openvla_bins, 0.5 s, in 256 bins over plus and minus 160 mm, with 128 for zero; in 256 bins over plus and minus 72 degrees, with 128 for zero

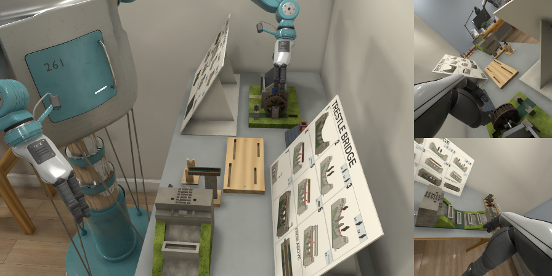R -275 118 712, 4 77 63, 69 44 -58, 96, tips 15 -12 123, 21 106 124, 4 106 125. L 233 -181 1176, 4 79 61, 13 -61 78, 23, tips 15 -28 125, 21 -66 125, 4 -65 125. Base. Camera 768, -4 -77 -63

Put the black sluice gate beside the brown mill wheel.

128 128 128 128 128 128 255 128 128 128 128 128 128 128 128 128 128 128 128 128 128 128 185 128 160 127 125 98 126 128 146 91 128 128 128
